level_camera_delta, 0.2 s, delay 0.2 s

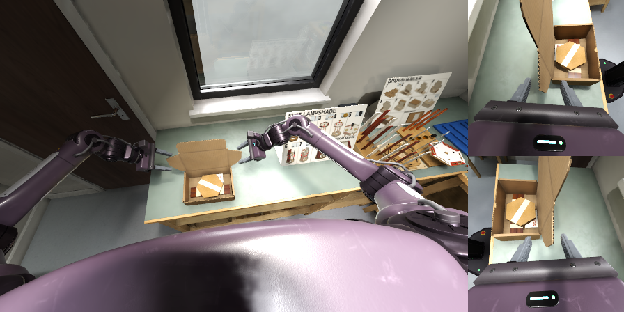R 31 607 382, -65 75 6, -11 -17 98, 59. L -291 607 344, 63 75 20, 11 17 -98, 60. Base. Head -8 58. Camera 787, 0 85 52, 100 0 0

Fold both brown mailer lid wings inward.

R500500499500500500445 L500500499500500500452 B500500500
